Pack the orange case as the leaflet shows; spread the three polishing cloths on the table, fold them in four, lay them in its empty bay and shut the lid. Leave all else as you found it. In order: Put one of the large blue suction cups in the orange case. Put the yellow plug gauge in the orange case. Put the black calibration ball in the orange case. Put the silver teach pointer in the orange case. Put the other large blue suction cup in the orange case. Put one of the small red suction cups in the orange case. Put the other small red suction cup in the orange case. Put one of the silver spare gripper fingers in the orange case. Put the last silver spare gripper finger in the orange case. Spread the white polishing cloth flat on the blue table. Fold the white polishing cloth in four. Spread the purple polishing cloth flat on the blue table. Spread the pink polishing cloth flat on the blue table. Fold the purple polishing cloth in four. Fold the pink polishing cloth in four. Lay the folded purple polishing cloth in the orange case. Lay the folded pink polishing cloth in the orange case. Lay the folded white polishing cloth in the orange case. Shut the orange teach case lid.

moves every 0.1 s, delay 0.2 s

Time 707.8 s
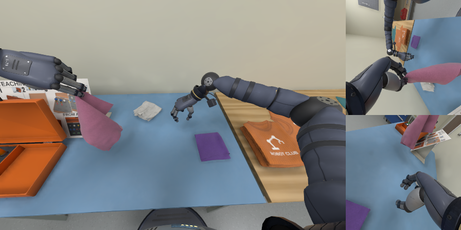C546 R510612351501600500400501492040t515519624i523574625m506574625r490540567l479540559e597561310 L426553324512579560402500518000t515457622i523442625m506444624r490457556l478458551e360549243 E497546

hold
hold
hold
hold
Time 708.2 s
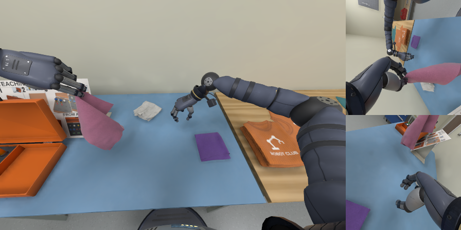C546 R510612351501600500400501492040t515519624i523574625m506574625r490540567l479540559e597561310 L426553324512579560402500518000t515457622i523442625m506444624r490457556l478458551e360549243 E497546

hold
hold
hold
hold
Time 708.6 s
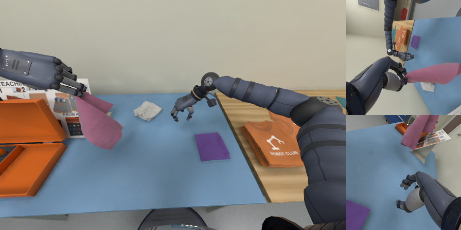C546 R510612351501600500400501492040t515519624i523574625m506574625r490540567l479540559e597561310 L426553324512579560402500518000t515457622i523442625m506444624r490457556l478458551e360549243 E497546

hold
hold
hold
hold
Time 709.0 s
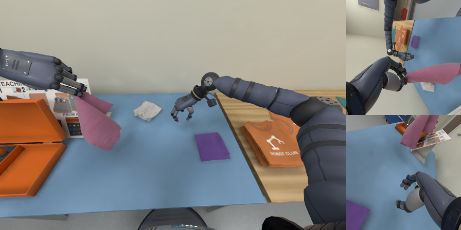C546 R510612351501600500400501492040t515519624i523574625m506574625r490540567l479540559e597561310 L426553324512579560402500518000t515457622i523442625m506444624r490457556l478458551e360549243 E497546

hold
hold
hold
hold
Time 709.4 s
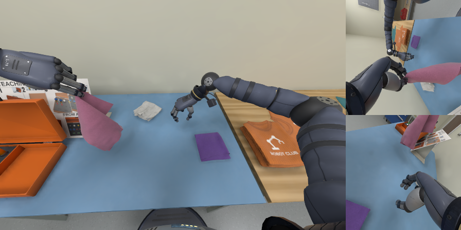C546 R510612351501600500400501492040t515519624i523574625m506574625r490540567l479540559e597561310 L426553324512579560402500518000t515457622i523442625m506444624r490457556l478458551e360549243 E497546

hold
hold
hold
hold
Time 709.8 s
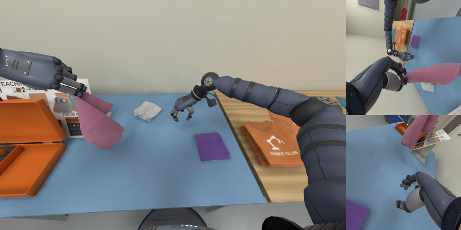C546 R510612351501600500400501492040t515519624i523574625m506574625r490540567l479540559e597561310 L426553324512579560402500518000t515457622i523442625m506444624r490457556l478458551e360549243 E497546

hold
hold
hold
hold
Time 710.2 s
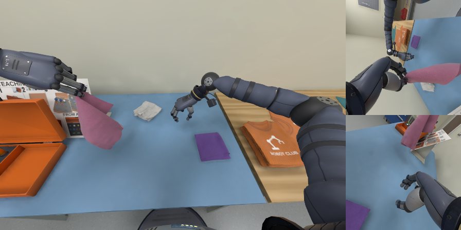C546 R510612351501600500400501492040t515519624i523574625m506574625r490540567l479540559e597561310 L426553324512579560402500518000t515457622i523442625m506444624r490457556l478458551e360549243 E497546

hold
hold
hold
hold
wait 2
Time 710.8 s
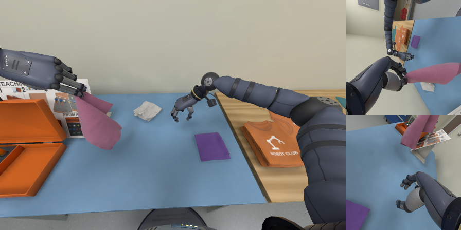C546 R510612351501600500400501492040t515519624i523574625m506574625r490540567l479540559e597561310 L426553324512579560402500518000t515457622i523442625m506444624r490457556l478458551e360549243 E497546

hold
hold
hold
hold
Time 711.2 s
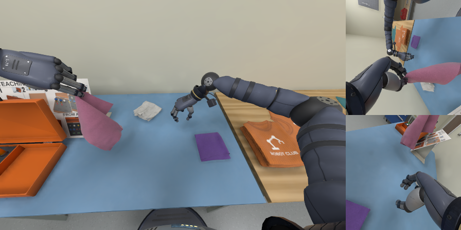C546 R510612351501600500400501492040t515519624i523574625m506574625r490540567l479540559e597561310 L426553324512579560402500518000t515457622i523442625m506444624r490457556l478458551e360549243 E497546

hold
hold
R496498500498501501500m500501500
R490496501496503501500t500499500i500502500m500502500
R482494502493504501500
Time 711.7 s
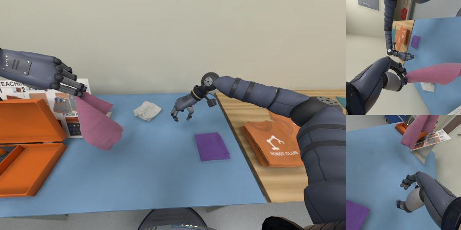C546 R510612351501600500400501492040t515519624i523574625m506574625r490540567l479540559e597561310 L426553324512579560402500518000t515457622i523442625m506444624r490457556l478458551e360549243 E497546

R476492503491505501500t500497500i500503500m500503500
R470489503488507501500
R466487504486508502500t500496500i500503500m500503500
R463487504486509502500e466497514
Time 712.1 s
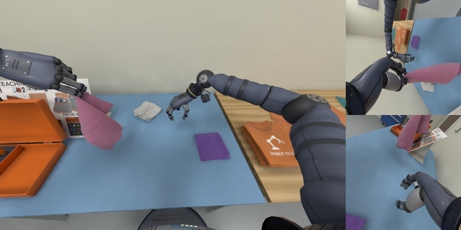C546 R503610351499600490400499498043t515518624i523576625m506576625r490540567l479540559e591562313 L426553324511579560402500518000t515457622i523442625m506444624r490457556l478458551e360549243 E497546

R463488503486509502500t500496500i500503500m500503500e467495512
R464487503486509502500 Le500498498
R464487503485508502500t500497500i500504500m500503500
R464487504486508502500
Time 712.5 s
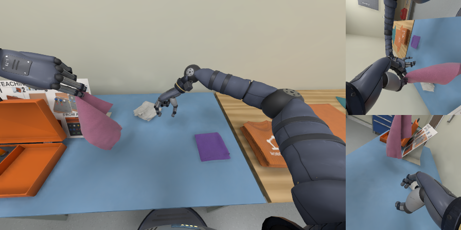C546 R488604352494595470401497511050t515514624i523579625m506579625r490540567l479540559e578560319 L426553324511579560402500518000t515457622i523442625m506444624r490457556l478458551e360548243 E497546

R464488503486509502500t500497500i500503500m500503500
R462488502486509503500
R461490499486508503500i500502500m500502500
R460494494488507503500
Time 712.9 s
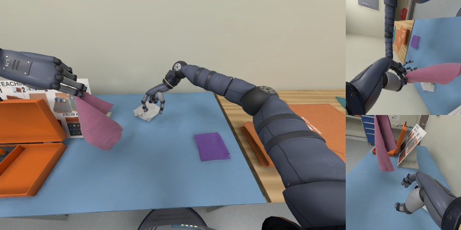C546 R472599352487587452403498523056t515511624i523583625m506582625r490540567l479540559e563561322 L426553324511579560402500518000t515457622i523442625m506444624r490457556l478458551e360548243 E497546

R459498488490507503500e475504499
R459501484492506503500e479503498
R462504482493505503500
R470510481495504502500r500500499
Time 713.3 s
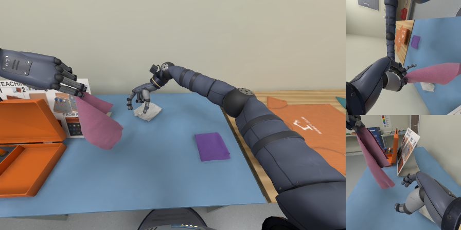C546 R454595349478575438406500534060t515510624i523585625m507584625r490540567l479540559e549563322 L426553324511579560402500518000t515457622i523442625m506444624r490457556l478458551e360548243 E497546

R479514481497503501500
R488514484
R494511488
R498507494
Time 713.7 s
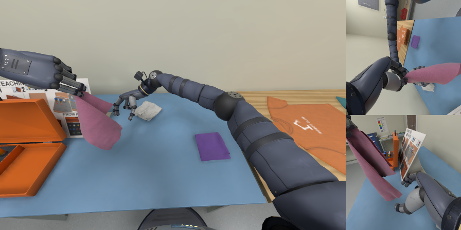C546 R441599341472570434408501539060t515510624i523585625m507584625r490540566l479539559e543566321 L426553324512579560402500518000t515457622i523442625m506444624r490457556l478458551e360548243 E497546

hold
hold
hold
hold
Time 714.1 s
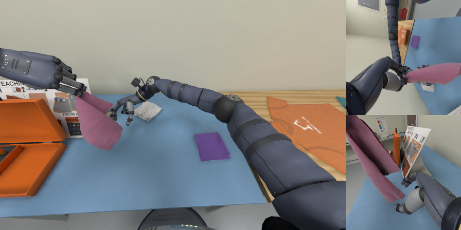C546 R439602338472570434408500540060t515510624i523585625m507584625r490540566l479539559e543568321 L426553324512579560402500518000t515457622i523442625m506444624r490457556l478458551e360548243 E497546

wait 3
R498505494500499501500i500499500m500499500
R496510489t500504500i500496500m500496500
R496512488t500505500i500498500m500498500
R497510491t500504500i500497500m500497500
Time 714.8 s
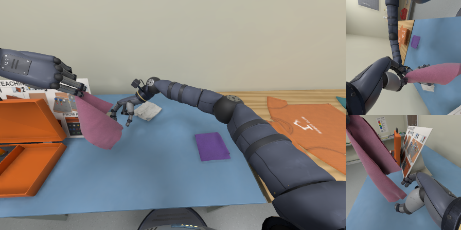C546 R438603337472569434408500539059t515510624i523584625m507584625r490540566l479539559e543569321 L426553324512579560402500518000t515457622i523442625m506444624r490457556l478458551e360548243 E497546

R498506494t500505500i500495500m500495500
R499503496t500504500
Rt500504500i500495500m500495500
Ri500499500m500499500
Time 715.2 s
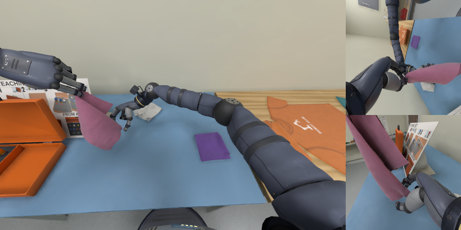C546 R437607333472569434408500539049t515515624i523579625m506579625r490540566l479539559e544571320 L426553324512579560402500518000t515457622i523442625m506444624r490457556l478458551e360548243 E497546

Rt500507499i500497500m500497499r500500498l500500498
Rt500505500i500494500m500493500r500500501l500499500
Rt500510500i500489500m500489500r500500501
Rt500501500i500499500m500500501r500500501l500500501
Rt500507499i500497499m500498499r500501498l500501499
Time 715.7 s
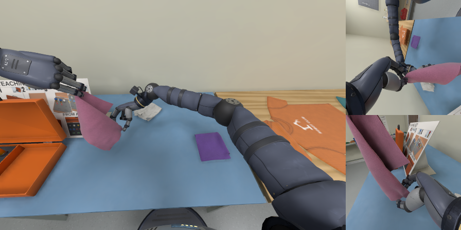C546 R437607333472569434408500539037t515522624i523574625m506573625r490540565l479539558e544571320 L426553324512579560402500518000t515457622i523442625m506444624r490457556l478458551e360548243 E497546

Rt500502500i500496500m500497500r499500500l500500501
Ri500497500m500495500l500500501
Rt500501501i500497501r500500501
Rt500502500i501500500
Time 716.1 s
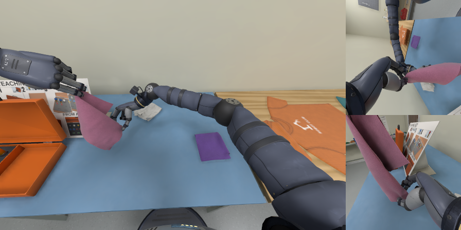C546 R437607333472569434408500539025t515528623i523568625m506568625r490540565l479539559e544571320 L426553324512579560402500518000t515457622i523442625m506444624r490457556l478458551e360548243 E497546

Rt500508498i500497499m500497499r500500498l500500498
R500500500t500501500i500499500m500499500r500500499l501500500
Rt500504499i499497499m500498499r500500499l501500499
Rt500500502i500497501m500496501r500500501l500500501
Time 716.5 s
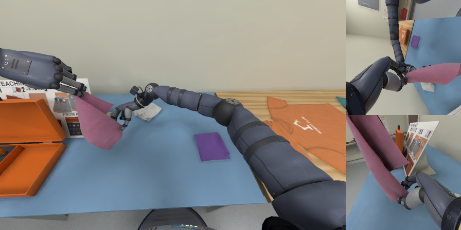C546 R437607333472569434408500539017t515532623i524565625m506564625r490540565l478539559e544571320 L426553324512579560402500518000t515457622i523442625m506444624r490457556l478458551e360548243 E497546

Rt500501501
Rt500502501i500497501m500496501
Rt500505500i500495500m500495500
Ri500494500m500494500
Rt500505500i500494500m500494500
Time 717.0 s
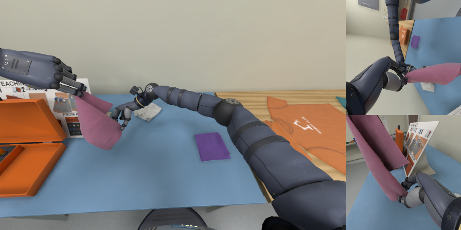C546 R437607333472569434408500539013t515533625i524561626m506560626r490540566l478539560e544571320 L426553324512579560402500518000t515457622i523442625m506444624r490457556l478458551e360548243 E497546

Rt500505500i500494500m500494500
Rt500505500i500494500m500494500
Rt500506500i500493499m500494499
Rt500508499i500493498m500494499
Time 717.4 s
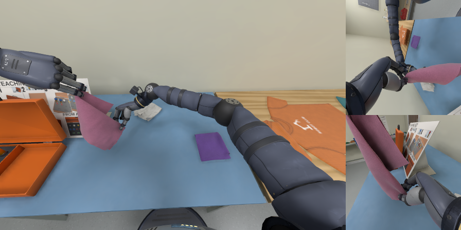C546 R437607333472569434408500539000t515539625i524555626m507553626r490540566l478539560e544571320 L426553324512579560402500518000t515457622i523442625m506444624r490457556l478458551e360548243 E497546

Rt500508497i499494498m499495497
Rt500515495i497492497m499492496r500500498l501500498
Rt501520492i496490496m498489494r500500497
Rl501501497
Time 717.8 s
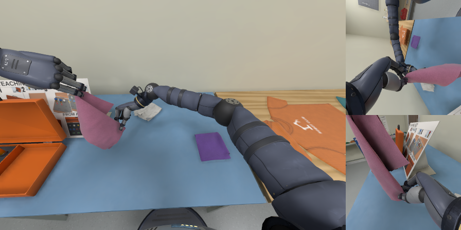C546 R437607333472569434408500539000t515538626i525551626m507551627r490540566l478539560e544571320 L426553324512579560402500518000t516457622i523442625m506444624r490457556l478458551e360548243 E497546

Rr500500497
Rr500500497l501500498
Rl500500498
Rr500500497l500500498
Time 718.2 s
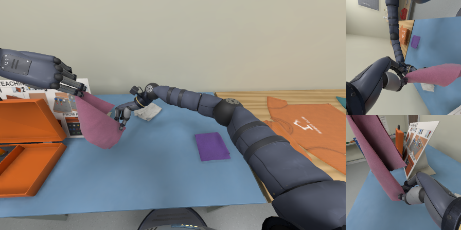C546 R437607333472569434408500539000t515538626i524551626m506551627r490540562l479540556e544571320 L426553324512579560402500518000t516457622i523442625m506444624r490457556l478458551e360548243 E497546

Rl500500498
Rr500501497l500501498
Rl500501498
Rr500501498l500501498
Rr500501498
Rl500501499
Rr499501499
Rr499502499
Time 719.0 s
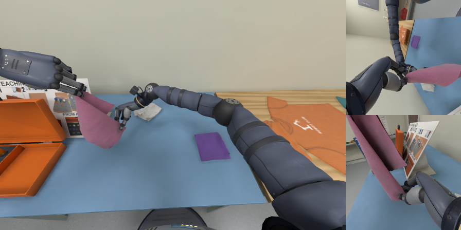C546 R437607333472569434408500539000t515538625i524551626m506550627r490541557l478541552e544571320 L426553324512579560402500518000t516457622i523442625m506444624r490457556l478458551e360548243 E497546

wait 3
R503500500500501499500 L501500500499498500500
R506499500500502498500 L501501500498496500500
R511498500501503497500e513489503 L502501500497494500500
R516498500502504496500e518484504 L503501500496491499500
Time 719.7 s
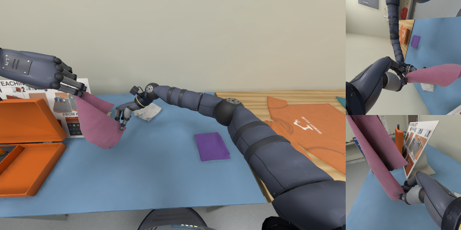C546 R438607333472570434408501540000t515538625i524551626m506550627r490543556l478542551e545571320 L426553324510580560401501516000t516457622i523442625m506444624r490457556l478458551e360548243 E497546

R520498500502505495500e523484503 L504502500494488499500
R523497499501505494500 L504503500493487499500
R524496499501506493500 L504504501493487498500
R523496499502506493500 L504505500493486498500
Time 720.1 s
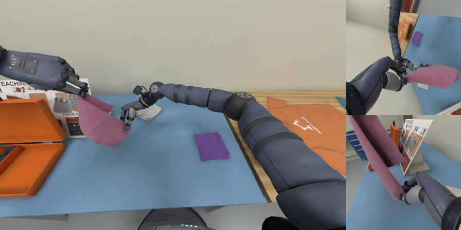C546 R445607333472573437411505545000t515538625i524551626m506551627r490543556l478542551e552566322 L427555324503584555400502502000t515457622i523442625m506444624r490457556l478458551e360547243 E497546

R523496498502506493500 L504505499493486499500
R522496498502506493500 L504505499493486499500
R522495498502506493500e517473497 L505506499493486499500
R522495497502506493500 L505507499493486498500
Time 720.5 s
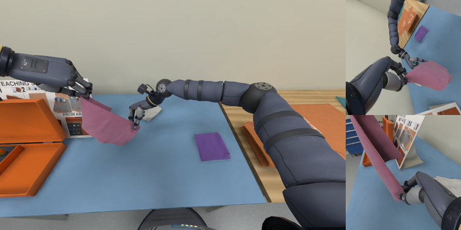C546 R455605333474577442417513554000t515538625i524551626m506551627r490543556l478542551e562558322 L428557324495589545402504481000t515457622i523442625m506444624r490457556l478458551e361546245 E497546

R522495496502506493500 L505508498492486498500
R522496495502506493500 L505509498492486499500
R522495495502506493500 L505509498493486499500
R521495494502506493500 L506510497493486498500
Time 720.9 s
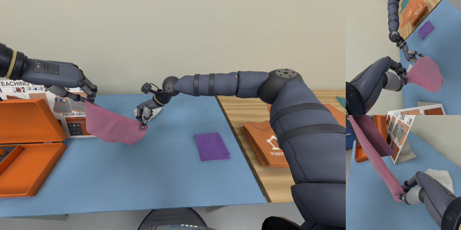C546 R464603332477581447424519562000t515538625i524551626m506551627r490543556l478542551e569547320 L430560323489594533408503461000t515457622i523442625m506444624r490457556l478458551e361545247 E497546

R521495494502506493500 L506511496493486498500e502493503
R520495493502505493500 L506512496493486499500
R520495493502505493500 L506511495493486499500
R520496492501506493500e508475489 L507512495492486499500
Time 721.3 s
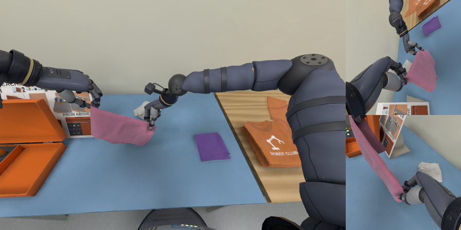C546 R474602330480585451432524569000t515538625i524551626m506551627r490543556l478542551e575537317 L432565321486597520418500443000t515457622i523442625m506444624r490457556l478458551e362543249 E497546

R520495491501506493500 L507513495493486498500
R519495490502506493500 L507514494493487498500
R518495490502506493500 L508515493493487499500
R518496490502506493500 L508515494492486499500
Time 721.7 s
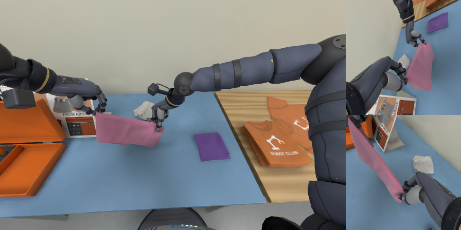C546 R482600326485588455441528575000t515538625i524551626m506551627r490543556l478542551e579527312 L435571319485599507432495427000t515457622i523442625m506444624r490457556l478458551e363541252 E497546

R518496489502506493500 L509516493492486499500
R518496488502506493500 L509516493493486498500t501492497
R517496488502506493500 L509516491493486498500
R517496487502506493500 L510517491493486499500
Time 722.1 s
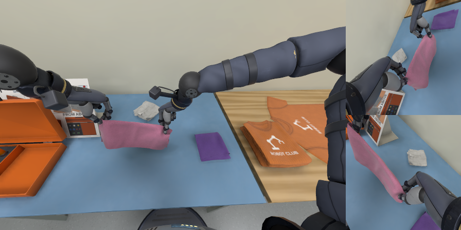C546 R490598322490591459451531581000t515538625i524551626m506551627r490543556l478542551e581519307 L438577315487599492448486416000t515457622i523442625m506444624r490457556l478458551e364539255 E497546

R516496486501506493500e501481487 L510518491493486499500
R516496486501506493500 L511518490493486498500
R516497485502506493500 L511518489493486498500e506494511
R514496485502505494500 L511518489492487499500
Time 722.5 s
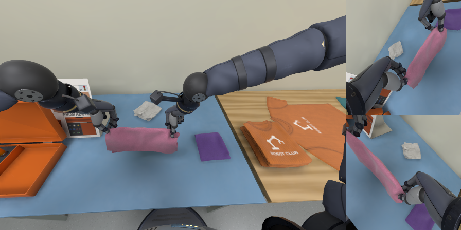C546 R497596316495592462462533586000t515538625i524551626m506551627r490543556l478542551e583511302 L443585311492598480466478409000t515457622i523442625m506444624r490457556l478458551e366538260 E497546

R513497486501505494500 L510516490493488499500
R511498488501505495500 L509514491495490499500
R508498491501503496500 L507510493496492499500
R505498493501502497500 L505507495497494499500
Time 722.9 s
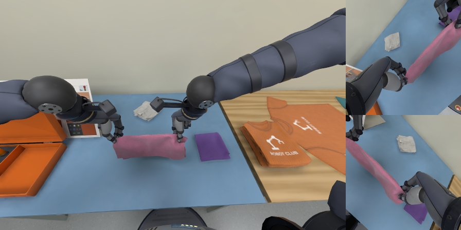C546 R504595311500594465472534590000t515538625i524551626m506551627r490543556l478542551e583505297 L447592306499595469483469406000t515457622i523442625m506444624r490457556l478458551e368536265 E497546

L503504497
hold
R500500500
hold
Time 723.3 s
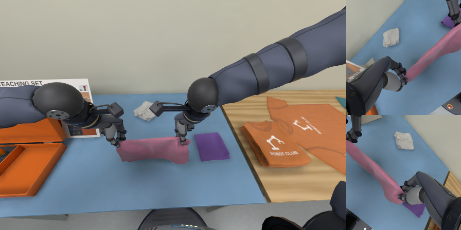C546 R506595308502594466476533591000t515539625i524551626m506551627r490543556l478542551e582502295 L449595304502594466489466406000t515457622i523442625m506444624r490457556l478458551e370536268 E497546

hold
hold
hold
R501506502 L499505502500499500500
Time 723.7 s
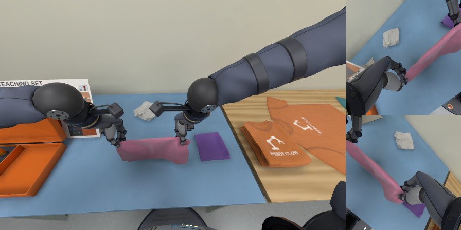C546 R506595308502594466476534591000t515539625i524551626m506551627r490543556l478542551e582503295 L449595304502594466489466407000t515457622i523442625m506444624r490457556l478458551e370536268 E497546

R501512505 L498511505
R500517509500499500500 L498516509501500500500
R499518514501498500500 L498519514502501500500
R499519521502498501500e493510511 L498520521502501500500
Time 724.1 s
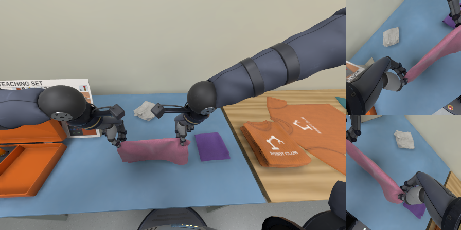C546 R506598310502594466475534591000t515539625i524551626m506551627r490543556l478542551e582504297 L449598306503594466489466406000t515457622i523442625m506444624r490457556l478458551e370537268 E497546

R498519527503498501500e495513512 L498519527502501500500
R498516530504498501500e502522515 L499516530504501500500e506503511
R499514530505498501500e505524515 L498514530505501500500e505502510
R499513529505498501500e502518512 L498513529505501500500
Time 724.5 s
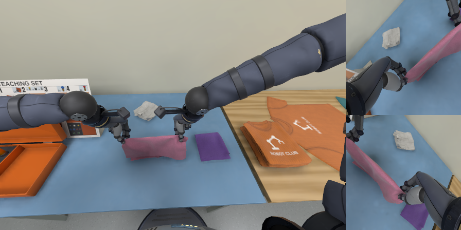C546 R505606319503595469472531591000t515539625i524551626m506551627r490543556l478542551e579508302 L448606315502595469488469406000t515457622i523442625m506444624r490457556l478458551e371540272 E497546

R498515528505497501500e501520512 L498515528505501500500
R498517528505497501500e504526513 L498517527505500500500
R498519528505498501500 L498519527505500500500
R499520526505498501500e500523511 L499520526506501500500
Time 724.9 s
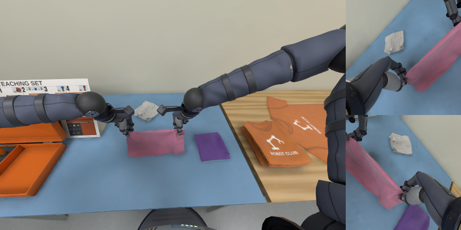C546 R504612332503597475468524592000t515539625i524551626m506551627r490543556l478542551e580518308 L447612328501597475486476404000t515457622i523442625m506444624r490457556l478458551e373542277 E497546

R499521524505498501500e503529511 L498521525506501500500
R498522523505498502500 L498522523505501500500
R499522522505497501500 L499522521505501500500
R499519519505497501500 L499519519504501500500
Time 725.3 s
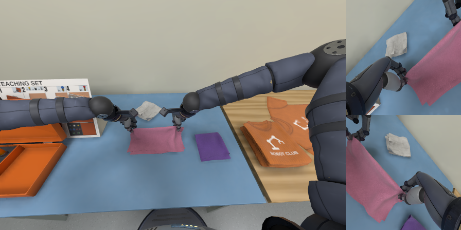C546 R504621343502598482465518592000t515539625i524551626m506551627r490543556l478542551e581529313 L446621339501598482485483403000t515457622i523442625m506444624r490457556l478458551e376546282 E497546

R499516516504498501500 L498516516504501500500
R499512512503498501500 L499512512503501500500
R500508507502498500500 L500508507503501499500
R500504503501498500500 L500503504
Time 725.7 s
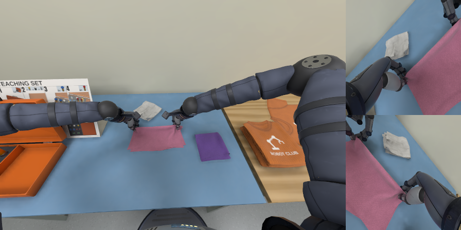C546 R503629351501599487461512591000t515539625i524550626m506550627r490543556l478542551e580537315 L446629347501599488484488402000t515457622i523442625m506444624r490457556l478458551e378550285 E497546

L499501501501500500500
R500500500
hold
Lt501493497
R500500502501500501500t501514495i498495498m500495496r500499502l500499501 L500500501t501496499i500504499m500502499r500501502l500501501
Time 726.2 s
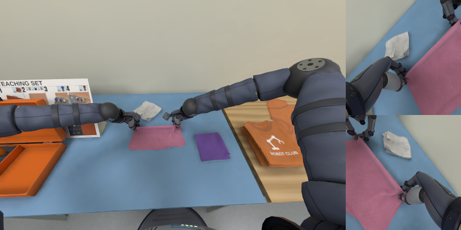C546 R503631353501599489459511591000t515539625i524550626m506550627r490543556l478542551e579539316 L446631349501599490483490402000t515457622i523442625m506444624r490457556l478458551e379552286 E497546

R500500504t501507498i499499499m500499498r500499504l501499503 L501501503t500505501i500499500m500497500r500502506l501501503
R500501506502501501500t500493499i500512500m500511499r500498508l501498507 L501501505501500500500t500513502i500494501m500491501l501502507
R499501507502501500500t500500499i500503499m500503499r500499505l501498506 L500501507t500511502i500495501m501494501r500501508l501502506
R499501508502500500500t500491499i500512499m500511499 L499500508502500500500t500514501i500490500m500490501
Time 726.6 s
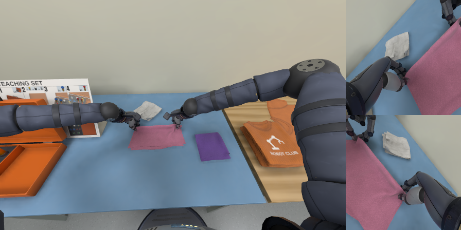C546 R503631354501599490459509591000t515539625i524552626m507552626r490542559l478541553e580539316 L446631350501599490483490402002t515460623i523442625m506443624r490459559l478459553e379552287 E497546

R499500508503499500500t500497500i500503500m500503500r500500502l500499502 L500500508503500500500t500505501i500497500m500497501r500501503l500501502e503497503
R500500509504500500500t500489500i500511500m500511500 L500499509504500500500t500507500i500494500m500494500r500500501l500500502e503498503
R500498511504500501500t500491500i500508500m500509500r500500502 L500498511504500501500
R499495512505500501500t500492500r500500502 L499496512505500501500
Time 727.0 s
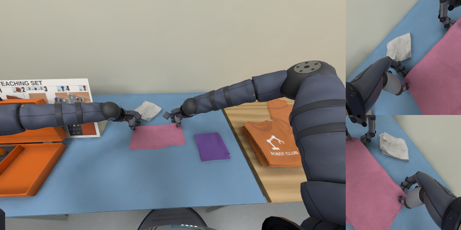C546 R503631357500600494459506591014t515533624i524562625m507561625r490541564l478539559e579540317 L446631353501600493483493402025t515473625i523434625m506433626r490460566l478461559e380552288 E497546

R499492511505500500500t500498500i500502500m500502500e498496500 L499493512505500500500t500502500i500498500m500498500
R499488508505500500500t500498500i500502500m500502500r500499501e498492499 L499487508505500500500
R500482505505500500500t500496500i500504500m500504500 L499482504505500500500t500504500i500496500m500496500
R501476498504500500500t500495500i500505500m500505500 L500475498504500500500
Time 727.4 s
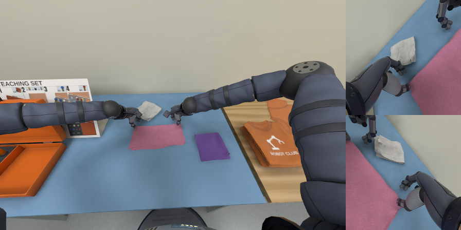C546 R502629362500600501459499591030t515525624i524569625m507569625r490541566l478539559e579541317 L445629358500600500483500401032t515477624i523430626m506430625r490460566l478461560e380552288 E497546

R501470492 L501470492503500500500i500497500m500497500
R501471484501500500500t500496500i500504500m500503500 L501471485t500503500i500497500m500497500
R501476480 L501476480
R501486486 L501486486t500502500
